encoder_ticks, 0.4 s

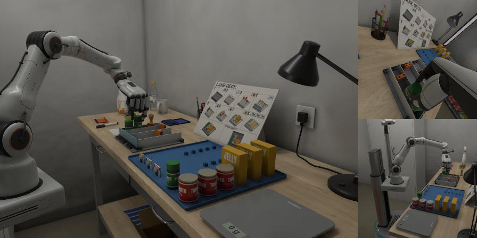R joints -23 28 80 -66 97 77, 669 116 106, -2 0 -100, 27 -96 0, 21, tips 21 36 176, 22 93 178, 10 64 89, -14 60 80, -31 59 73. Torso joints 475. Base. Camera -159 -1023 423, 68 70 -23, 71 -70 -2
1783,2370,2955,1292,3151,2925,21,21,36,176,22,93,178,10,64,89,-14,60,80,-31,59,73,475,0,0,2048

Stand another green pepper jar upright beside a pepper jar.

1780,2371,2979,1300,3127,2953,6,22,48,174,23,80,175,10,64,89,-15,61,80,-30,59,73,475,0,0,2048
